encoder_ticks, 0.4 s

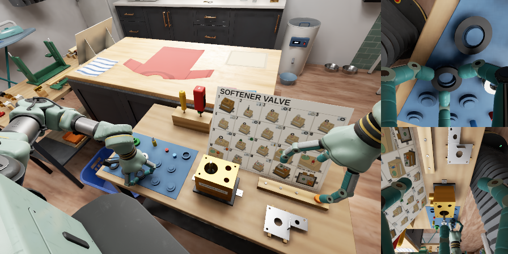R joints 101 41 -95 92 -99 100 32, 515 -175 243, -8 26 -96, -97 20 14, 110, tips 0 -63 147, 55 31 147, -55 31 147. L joints 48 68 -79 136 -151 99 116, 293 301 11, 0 0 -100, 22 98 0, 37, tips 0 29 133, 21 -13 132, -21 -12 132. Torso joints 447. Base. Camera 178 -125 651, 49 49 -72, 64 -76 -8
3193,2515,966,3093,920,3181,2411,110,0,-63,147,55,31,147,-55,31,147,2597,2823,1149,3599,326,3169,3371,37,0,29,133,21,-13,132,-21,-12,132,447,0,0,2048

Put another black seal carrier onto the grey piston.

3193,2514,965,3091,920,3181,2410,110,0,-63,147,55,31,146,-55,31,146,2716,2729,1178,3622,366,3332,3376,22,0,25,131,17,-8,130,-17,-9,130,447,0,0,2048
